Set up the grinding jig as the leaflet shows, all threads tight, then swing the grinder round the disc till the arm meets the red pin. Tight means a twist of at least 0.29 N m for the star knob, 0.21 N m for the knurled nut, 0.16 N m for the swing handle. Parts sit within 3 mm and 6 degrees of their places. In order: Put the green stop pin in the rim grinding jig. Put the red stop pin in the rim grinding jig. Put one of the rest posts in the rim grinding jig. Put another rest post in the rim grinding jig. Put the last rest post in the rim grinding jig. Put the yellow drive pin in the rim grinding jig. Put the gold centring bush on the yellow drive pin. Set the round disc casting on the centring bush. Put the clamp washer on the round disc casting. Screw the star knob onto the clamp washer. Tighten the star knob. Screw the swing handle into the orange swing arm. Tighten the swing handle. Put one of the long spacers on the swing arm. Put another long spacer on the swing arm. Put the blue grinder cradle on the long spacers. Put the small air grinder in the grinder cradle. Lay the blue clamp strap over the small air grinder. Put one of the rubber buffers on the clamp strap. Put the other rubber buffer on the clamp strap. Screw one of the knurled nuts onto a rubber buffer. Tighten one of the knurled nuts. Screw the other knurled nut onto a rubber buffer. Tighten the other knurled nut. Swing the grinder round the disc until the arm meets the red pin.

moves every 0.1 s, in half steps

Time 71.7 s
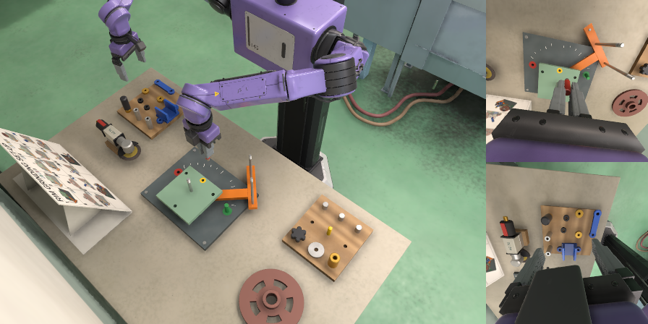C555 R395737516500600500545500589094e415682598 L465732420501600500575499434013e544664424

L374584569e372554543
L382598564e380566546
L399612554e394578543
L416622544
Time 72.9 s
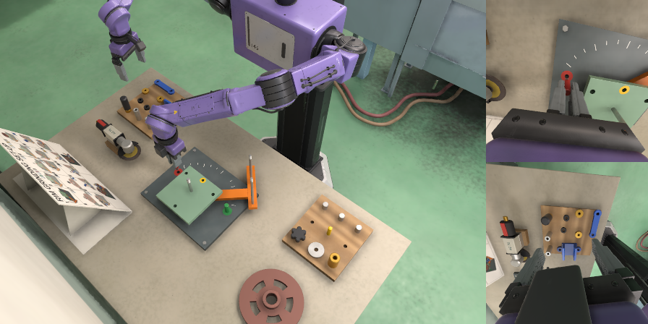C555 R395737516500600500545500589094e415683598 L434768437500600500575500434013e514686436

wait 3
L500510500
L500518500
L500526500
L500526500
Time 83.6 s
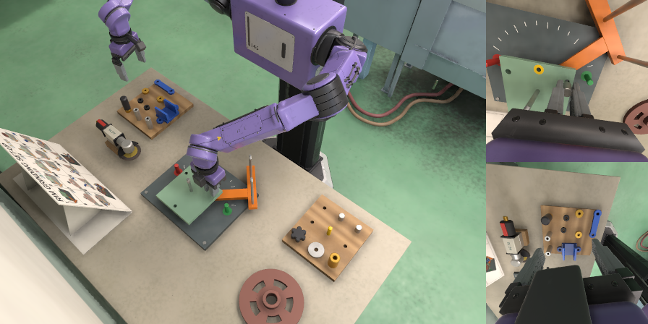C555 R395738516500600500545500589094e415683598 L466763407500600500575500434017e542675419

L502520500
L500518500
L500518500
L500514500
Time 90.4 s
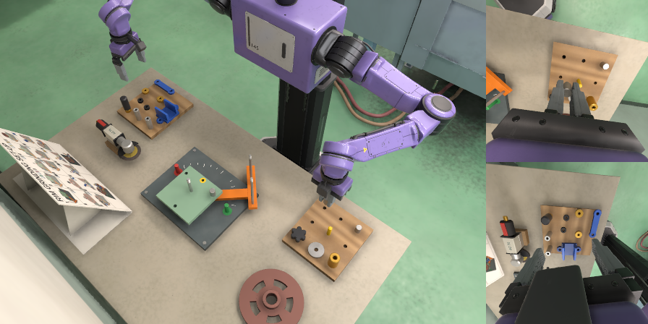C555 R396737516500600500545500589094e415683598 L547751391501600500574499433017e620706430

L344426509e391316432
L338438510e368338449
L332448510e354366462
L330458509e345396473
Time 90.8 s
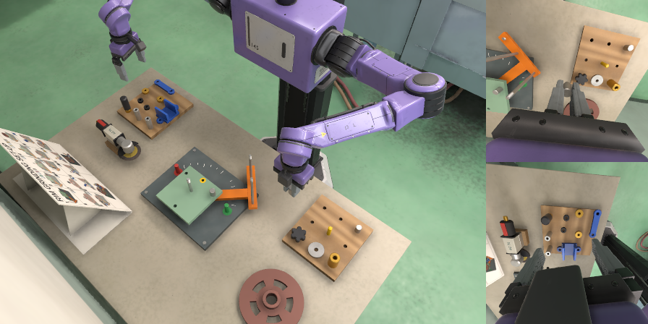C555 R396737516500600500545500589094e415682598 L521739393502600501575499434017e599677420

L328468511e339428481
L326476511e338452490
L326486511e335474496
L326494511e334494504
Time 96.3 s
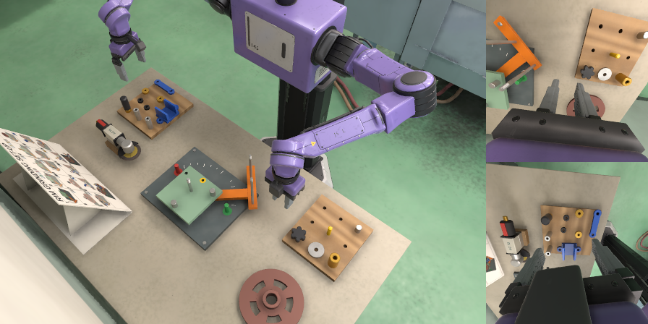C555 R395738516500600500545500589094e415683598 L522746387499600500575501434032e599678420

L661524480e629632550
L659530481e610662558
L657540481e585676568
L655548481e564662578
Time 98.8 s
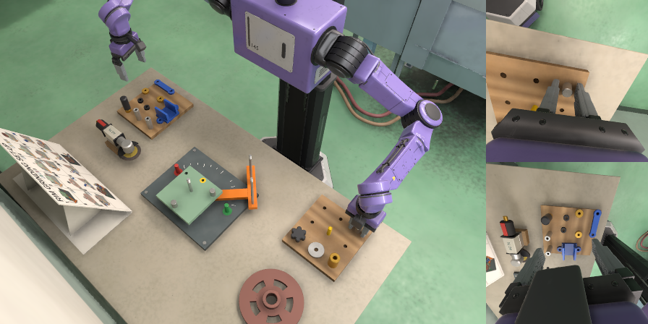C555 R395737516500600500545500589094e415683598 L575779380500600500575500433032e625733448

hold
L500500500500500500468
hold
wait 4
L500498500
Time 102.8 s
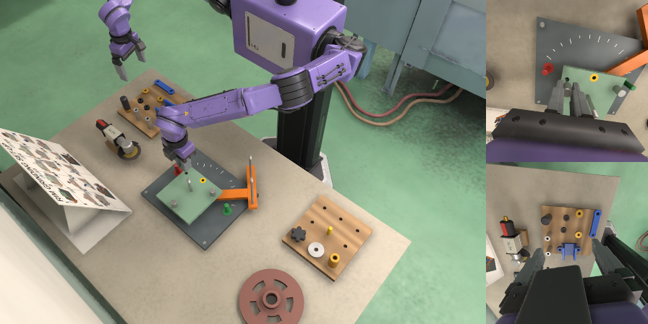C555 R395737516500600500545500589094e415683598 L444759428500600500575500433017e524678429

hold
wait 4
L500508498
L500516498
L500526500
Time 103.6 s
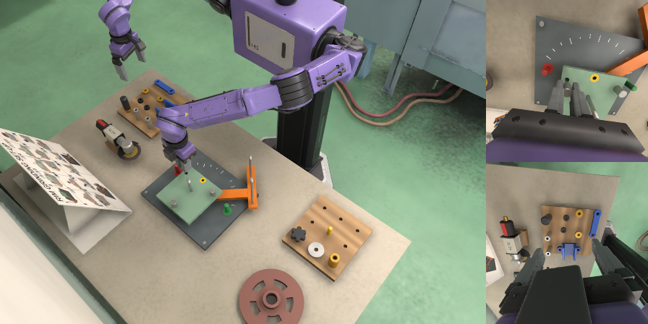C555 R395737516500600500545500589094e415683598 L444760428500600500575500433017e523679429

L500526500
L500524500
L500520500
L500518500
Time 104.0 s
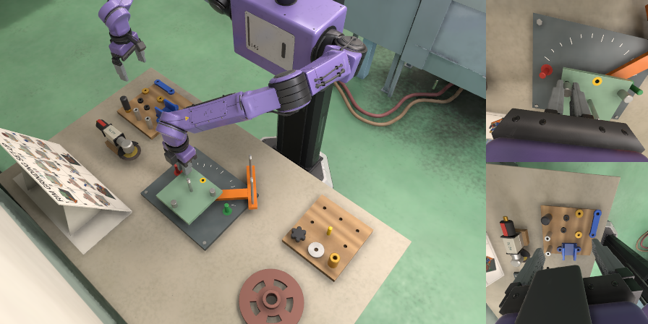C555 R395738516500600500545500589094e415683598 L444765428500600500575500433017e522681429

L500518500
L500514500
hold
hold
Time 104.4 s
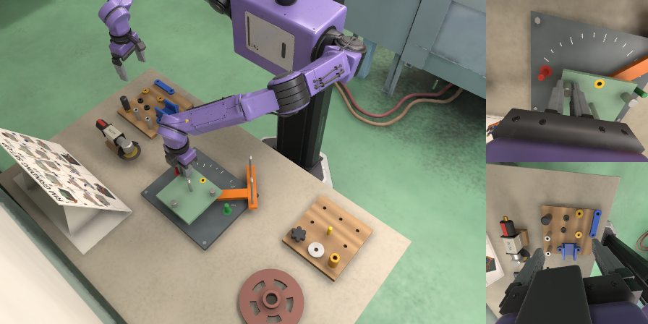C555 R395737516500600500545500589094e415683598 L444767428500600500575500433017e522682429

hold
L502500500500500500510
hold
hold
L500500500
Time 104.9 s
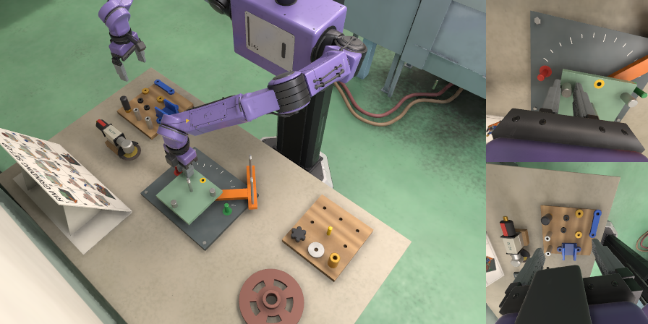C555 R395738516500600500545500589094e415683598 L444767428500600500575500433027e522682429

L500488500
L500466500e508488497
L506432497e520470496
L519398492e535450493
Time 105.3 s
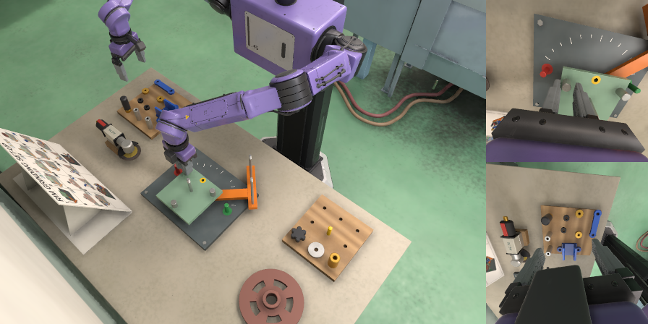C555 R395738516500600500545500589094e415682598 L444761427500600500575500433027e523680429

L544380480e559434486
L575376467
L606392452
L629410441e631444465
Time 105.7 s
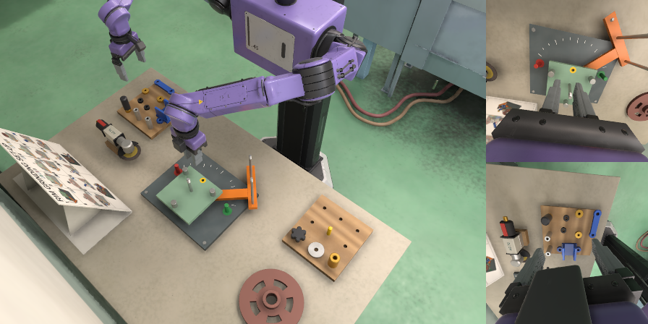C555 R395738516500600500545500589094e415683598 L457741422499600499575500433027e536668426

L642432436e641462464
L650450433e648480468
L654466431e648494476
L656478431e649508483
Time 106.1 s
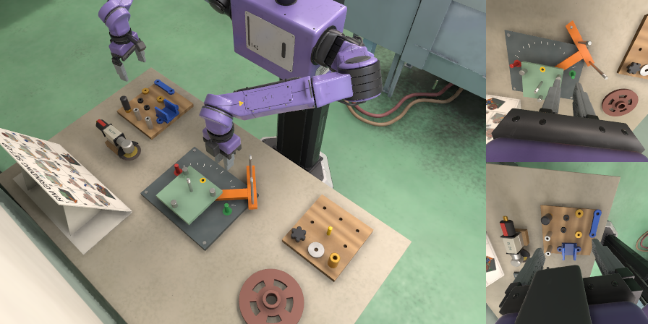C555 R395738516500600500545500589094e415682598 L481733410499600500575500433027e561663420

L658490430e648524492
L658500430e644538498
L658510430e639554505
L656520431e634566511
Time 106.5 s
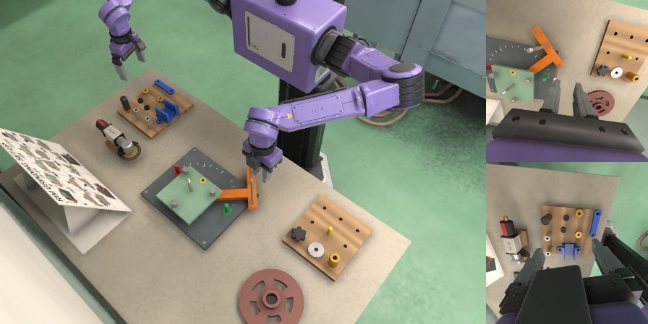C555 R395737516500600500545500589094e415683598 L504732400499600500575501433027e586669419

L654532431e626582516
L652542431
L650556433
L644570436
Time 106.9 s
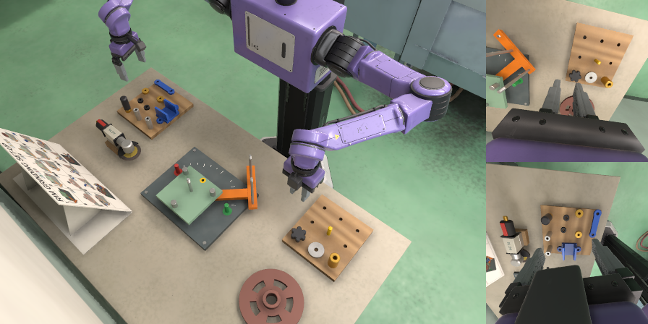C555 R395737516500600500545500589094e415683598 L533739387499600500575501433027e607684422

L633588443
L618606448
L593612461
L562606474
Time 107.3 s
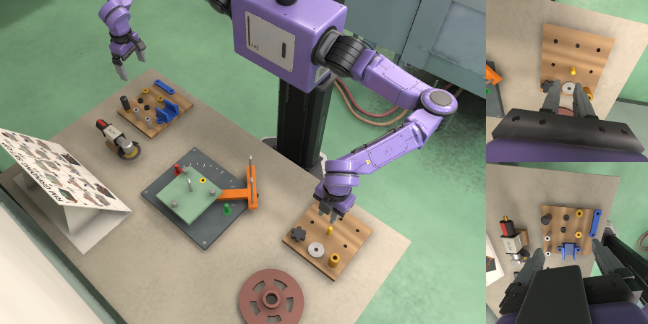C555 R396737516500600500545500589094e415683598 L551756379499600500575501433027e618701428

L535582487
L516556494
L506530497
L502514500
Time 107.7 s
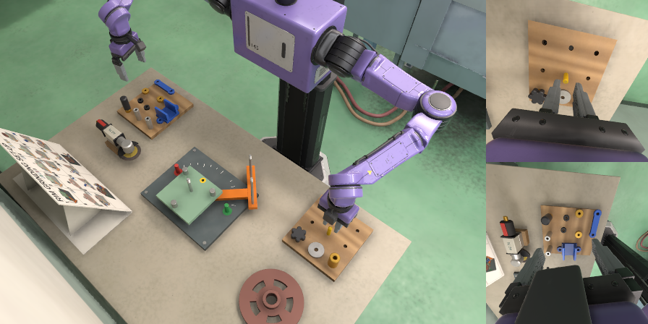C555 R395737516500600500545500589094e415683598 L554765377500600500575500433027e619705430

hold
hold
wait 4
L498518502
L494538505
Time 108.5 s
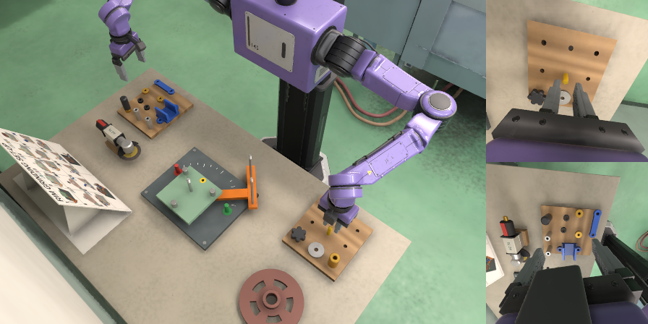C555 R395737516500600500545500589094e415682598 L554766377500600500575500433027e619705430

L496554504
L498552502
L500538502
hold
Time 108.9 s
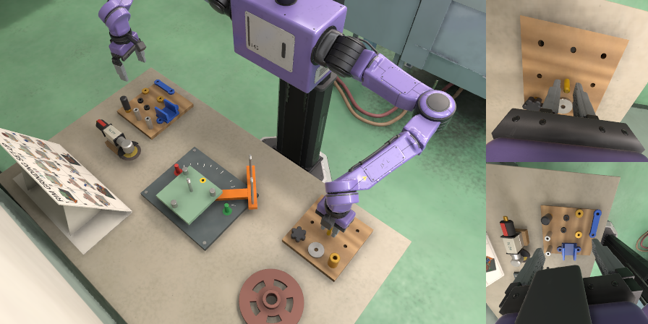C555 R395737516500600500545500589094e415682598 L554774378500600500575500433027e618703429

hold
L500500500
hold
L500500500500500500473
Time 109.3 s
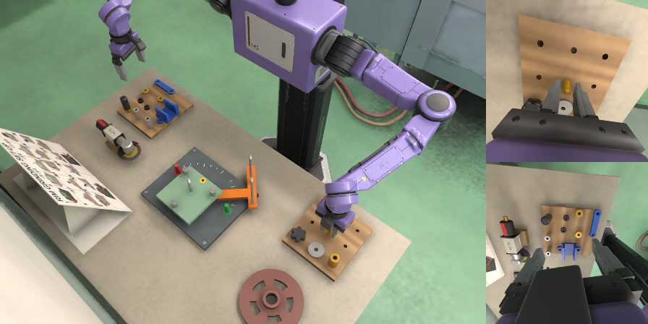C555 R395737516500600500545500589094e415682598 L554775378500600500575500433027e618703429

L500500500
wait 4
L500498500
L500486500
L500474500
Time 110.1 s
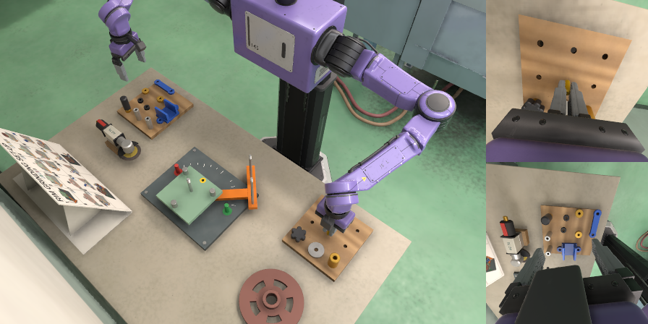C555 R395737516500600500545500589094e415682598 L554775378500600500575500433010e618703429

L498460500
L496448502
L486426505
L475406510
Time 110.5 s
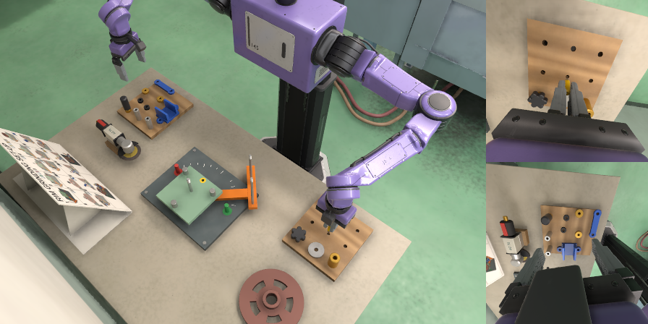C555 R396737516500600500545500589094e415682598 L553767378500600500575500433010e619704430

L452388521
L429380531
L406384541
L390392549
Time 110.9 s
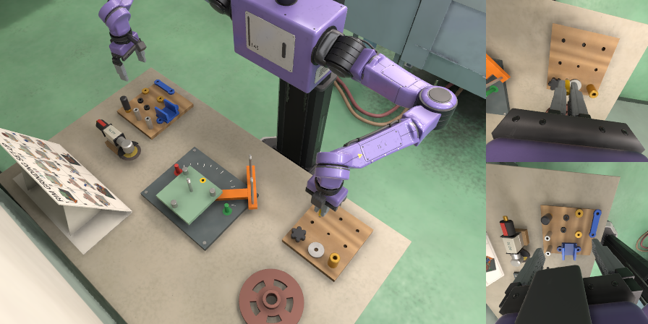C555 R396737516500600500545500589094e415682598 L543747382500600500575500433010e615695426

L381408554
L373418557e411394474
L367432559e400402480
L361442562e390412485
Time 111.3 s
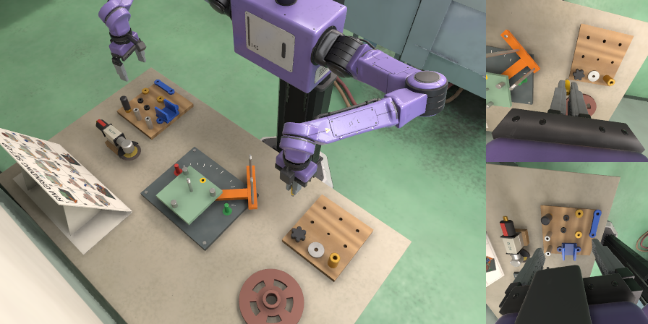C555 R396737516500600500545500589094e415683598 L523733392501600500575499433010e601676421

L356454564e383420491
L354464566e375432496
L352478567e369446501
L352492567e366460505
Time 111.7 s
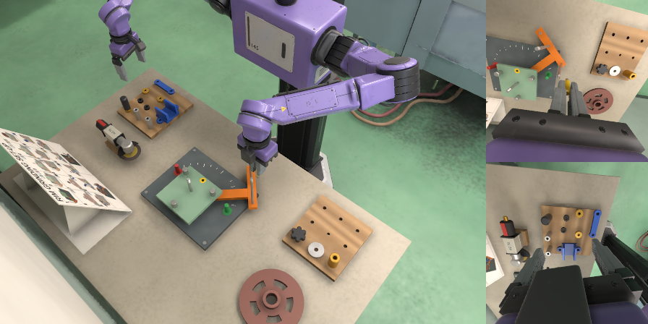C555 R395737516500600500545500589094e415683598 L499726402501600500575499434010e580664420

L352510565e362474509
L354526565e363490513
L359550562e365510513
L371574557
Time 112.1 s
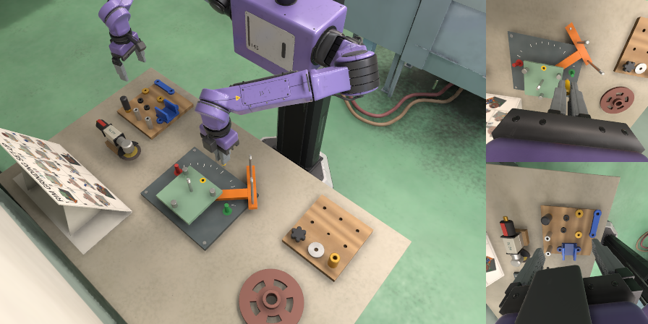C555 R395738516500600500545500589094e415682598 L475729413501600500575499434010e556661422

L394600546
L419614536
L450610523e440550498
L473592513e463544494
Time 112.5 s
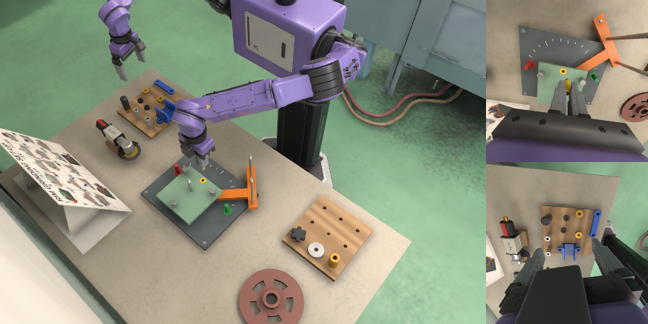C555 R395738516500600500545500589094e415682598 L459746420501600500575499434010e539668424

L488562505
L496538502
L498518500
hold
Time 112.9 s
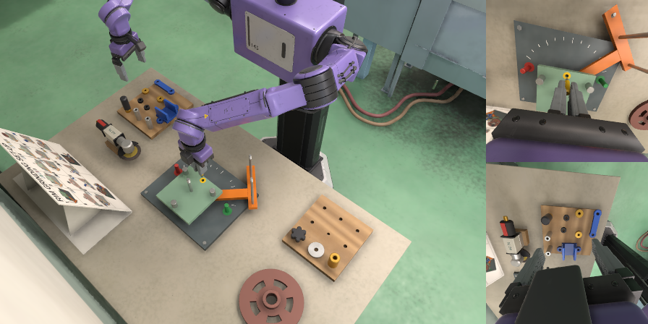C555 R395737516500600500545500589094e415682598 L458755421500600500575500433010e537672423

L500502500
hold
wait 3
L500508500
L500518500
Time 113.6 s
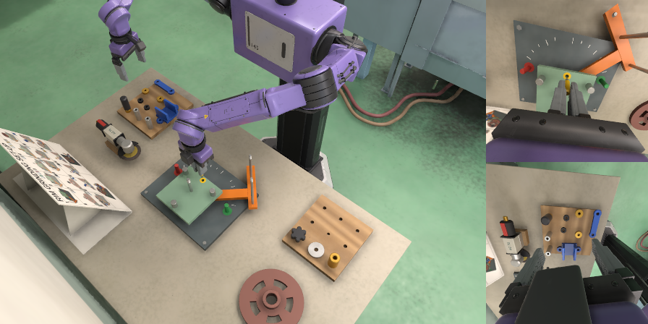C555 R395737516500600500545500589094e415682598 L458755421500600500575500433010e537672423

L502526500
L502528500
L500524500
L500520500
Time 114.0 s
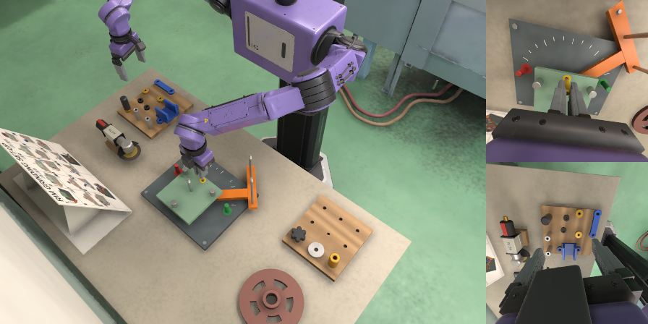C555 R395737516500600500545500589094e415682598 L458760420500600500575500433010e536674423

L500518500
L500520500
L500516500
hold
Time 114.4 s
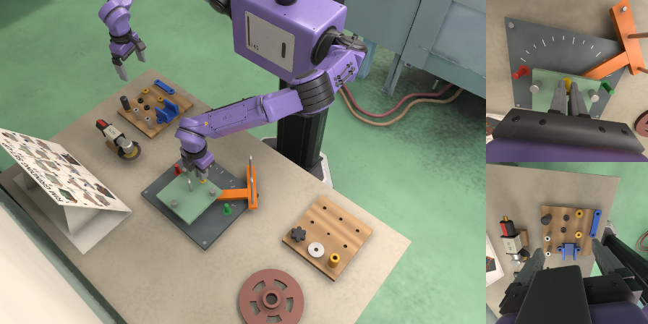C555 R395737516500600500545500589094e415682598 L458763420500600500575500433010e535675423

hold
L500502500500500500533
hold
hold
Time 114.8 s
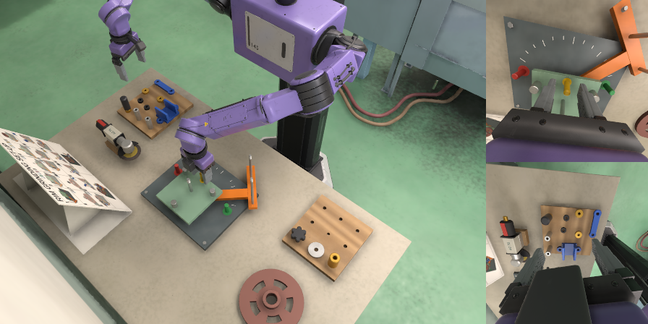C555 R395738516500600500545500589094e415682598 L458763420500600500575500433043e535676423

hold
L502496500
L502476500e510494497
L504450498
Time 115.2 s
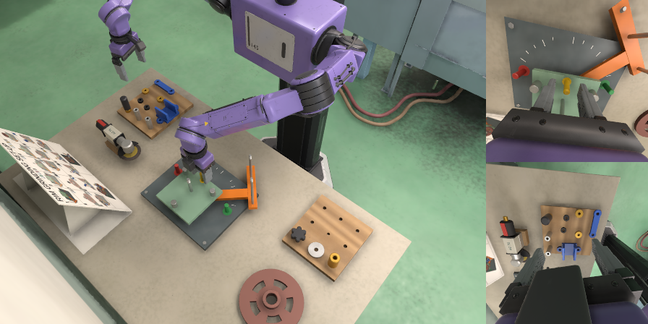C555 R395737516500600500545500589094e415682598 L458762420500600500575500433043e535675423

L513414491
L528390481
L560384460e578450492
L591396439e603460484
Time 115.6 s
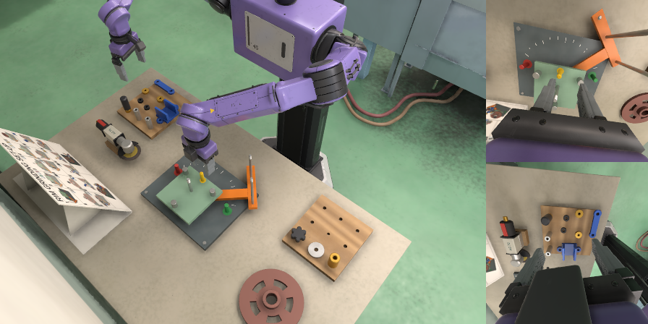C555 R395738516500600500545500589094e415682598 L464744417500600500575500433043e542668423

L619424420e624478476
L634448409e630490477
L641472404e631508479
L643488404e629520485
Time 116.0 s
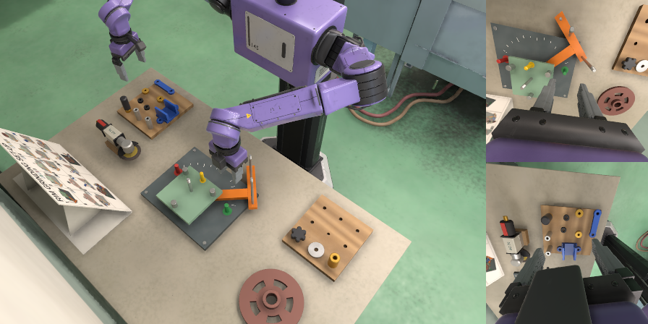C555 R396737516500600500545500589094e415682598 L485735401499600500575501433043e564665419

L645504403e624532490
L645514403e616540495
L643524404e608548499
L643530404e599550504
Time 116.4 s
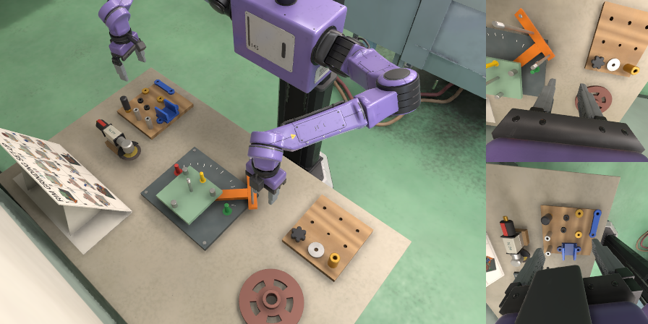C555 R396737516500600500545500589094e415683598 L509737385499600500575501433043e584671417

L642538406e591558507
L640544408
L638556408
L636564408
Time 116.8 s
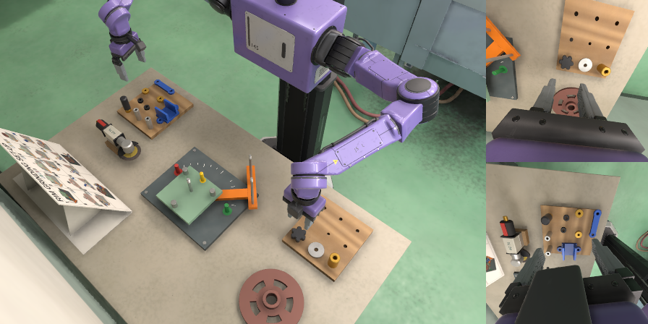C555 R396737516500600500545500589094e415683598 L532745370499600500575501433043e598681419

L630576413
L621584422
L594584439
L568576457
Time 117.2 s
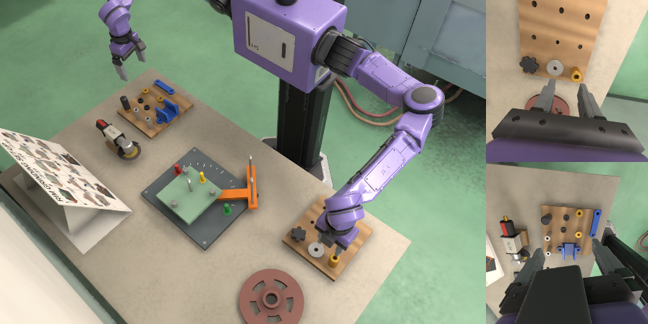C555 R396737516500600500545500589094e415683598 L550758357500600501575501433043e604688420

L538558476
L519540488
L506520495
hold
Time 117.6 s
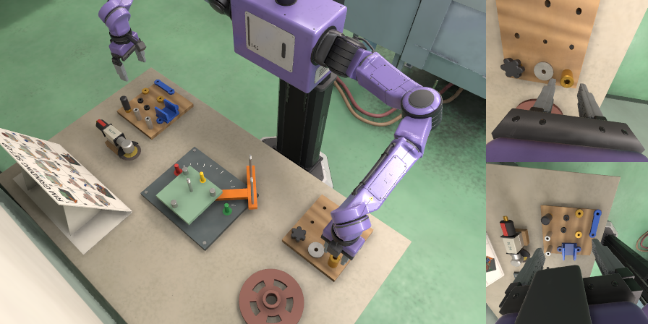C555 R395737516500600500545500589094e415683598 L554765355500600500575500433043e604690419

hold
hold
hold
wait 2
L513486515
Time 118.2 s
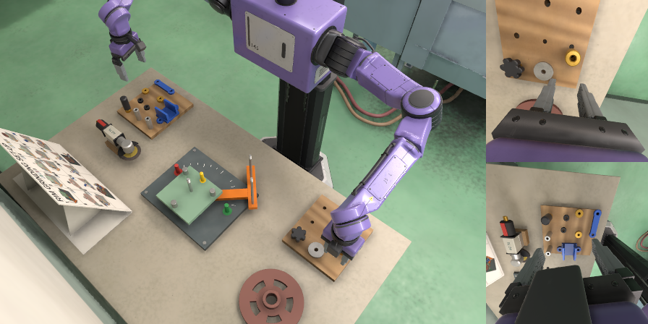C555 R395737516500600500545500589094e415683598 L554765355500600500575500433043e604690419

L529474529
L542482542
L545500546
L534516535
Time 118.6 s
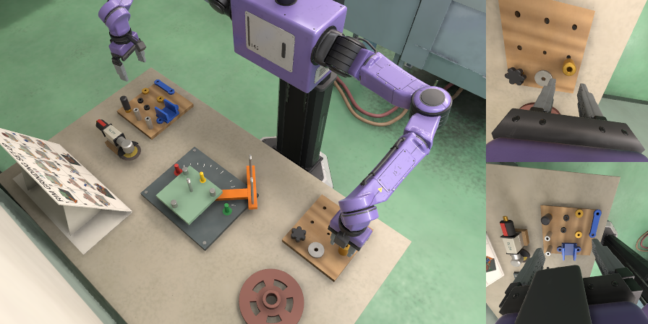C555 R396737516500600500545500589094e415683598 L559762361500600500575500433043e613696424

L518520520
hold
hold
hold
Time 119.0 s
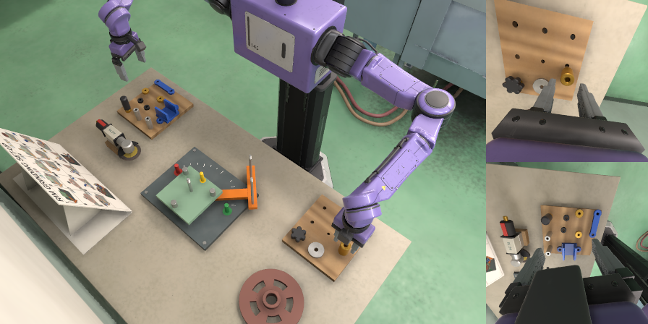C555 R395737516500600500545500589094e415683598 L562764363500600500575500433043e616699426

hold
hold
hold
L500500500
hold
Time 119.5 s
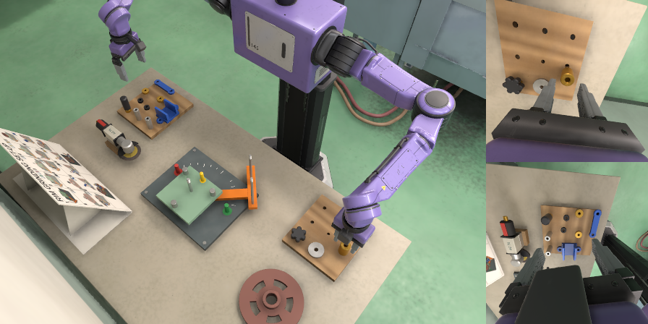C555 R395737516500600500545500589094e415683598 L562764363500600500575500433043e616699426

hold
L504520504
L507538507
L507556507
L505556506
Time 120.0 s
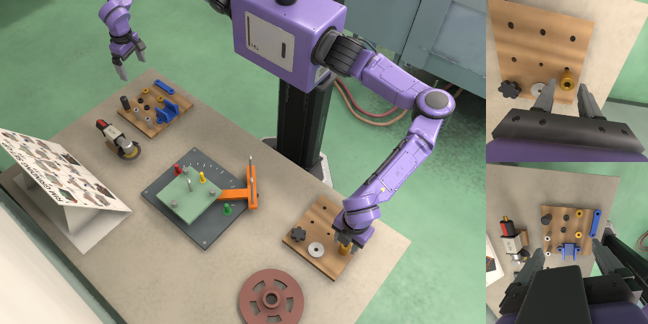C555 R395737516500600500545500589094e415683598 L562768364500600500575500433043e616700427

L502540502
L500520500
hold
hold
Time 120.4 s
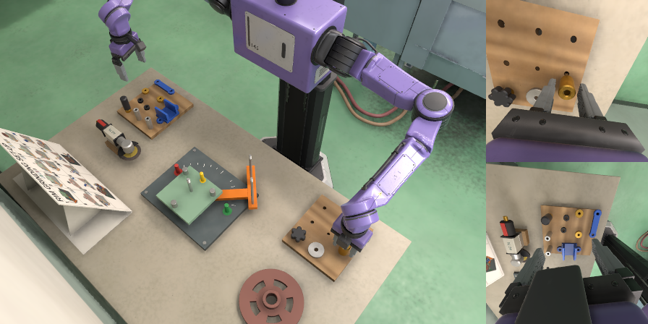C555 R395737516500600500545500589094e415683598 L563775364500600500575500433043e615700426

hold
L500500500500500500460
L500500500500500500460
L500500500500500500468
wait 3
L498490502
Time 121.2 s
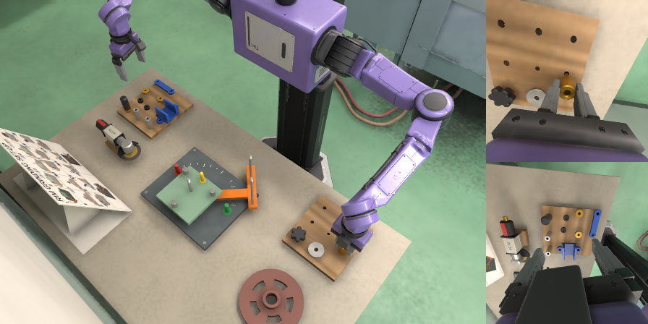C555 R395737516500600500545500589094e415683598 L563775364500600500575500433029e615700426

L496474502
L481450508
L458426518
L425410531
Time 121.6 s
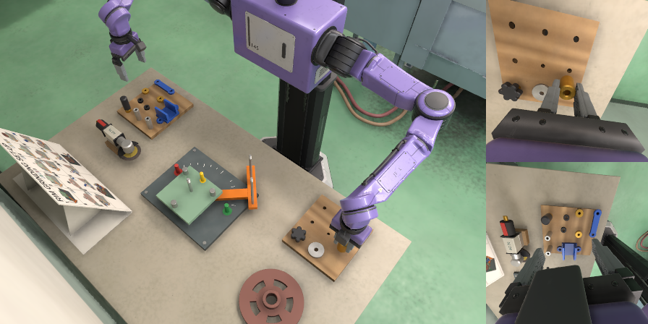C555 R396737516500600500545500589094e415683598 L560768365500600500575500433029e616699426

L396404542e465456475
L372410551
L361418558
L355426560
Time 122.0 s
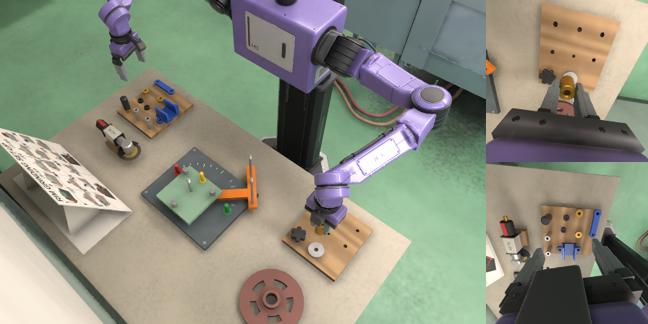C555 R396737516500600500545500589094e415683598 L544755372500600500575500433029e608690422

L353432563
L349436563e399424474
L347442563
L345448563
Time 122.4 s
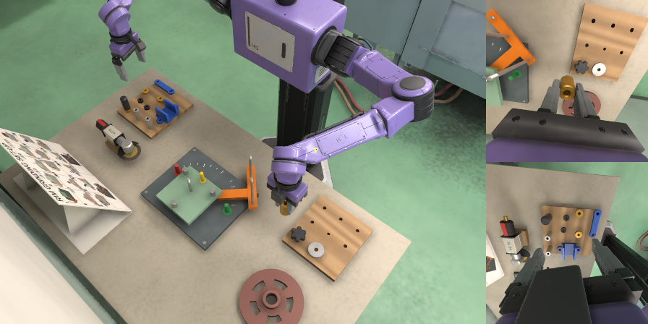C555 R396737516500600500545500589094e415682598 L517742383501600500575499433029e592677417

L346452565
L344456565e369452501
L344460565e366464509
L342468566e361476516
